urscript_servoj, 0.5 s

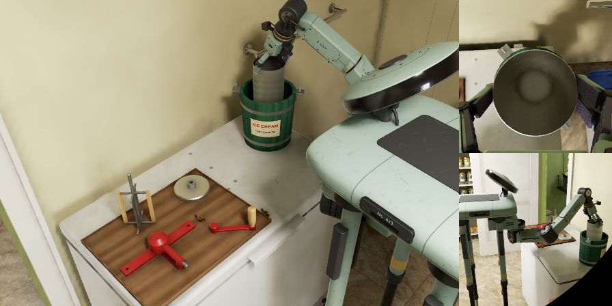R joints 65 107 -54 84 -84 103 21, 760 -176 304, 42 2 -91, 8 -100 2, 109. Torso joints 613. Base. Camera -339 749 1067, 65 -44 -62, -59 -81 -4
servoj([1.1425, 1.8750, -0.9476, 1.4721, -1.4701, 1.8012, 0.3620])
rq_move(24)
set_torso([0.613])
set_base([0.000, 0.000, 0.0000])

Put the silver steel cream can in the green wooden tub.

servoj([1.1936, 1.7398, -1.0460, 1.6478, -1.5345, 1.7111, 0.4161])
rq_move(45)
set_base([0.000, 0.000, -0.0001])
